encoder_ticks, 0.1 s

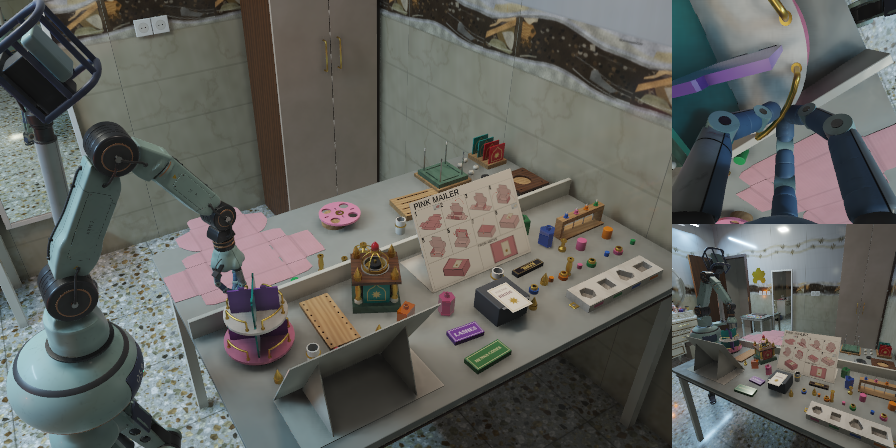R joints -27 19 123 -13 34 -97, 358 165 167, 4 -8 -100, -71 70 -8, 3, tips 0 -12 147, 6 5 146, -6 5 146. Torso joints 308. Base. Camera 557 -1178 1271, 6 83 -56, 99 -10 -4
1736,2260,3449,1898,2437,944,3,0,-12,147,6,5,146,-6,5,146,308,0,0,2048

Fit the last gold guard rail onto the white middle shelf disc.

1736,2261,3449,1898,2436,944,7,0,-16,147,9,6,146,-9,6,146,308,0,0,2048
